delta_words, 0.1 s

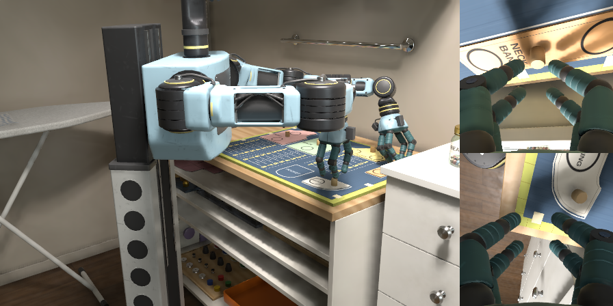R 262 419 1126, 0 100 0, 64 0 77, 32, tips 19 -24 131, 19 24 131, -19 24 131, -19 -24 131. L 505 456 1314, 14 91 -39, 94 0 33, 25, tips 19 20 131, 19 -21 131, -19 -20 131, -19 20 131. Base. Camera 506, -1 31 95, 100 4 0

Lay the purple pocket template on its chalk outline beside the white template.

R left 12 near 9 tipaway 0 close 1i500500500m500500500r500500500 L left 1 up 25 near 7 open 1t500500501i500500500m500500500r500500500 B500500500
